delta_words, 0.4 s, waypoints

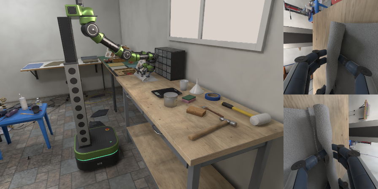R -4 504 1834, -73 64 -24, -62 -77 -17, 8, tips 0 -18 143, 12 7 148, -12 7 148. L -49 505 1960, -73 64 -24, 59 77 23, 23, tips 0 24 145, 12 -17 146, -12 -15 147. Base. Camera 547, -1 36 93, 100 3 0

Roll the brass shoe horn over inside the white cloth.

R right 7 down 3 away 2 tipaway 1 tipright 2 close 8t500515494i500482491m500481490 L right 7 down 2 away 3 tipaway 1 tipright 3 close 15t500478491i500517494m500517493
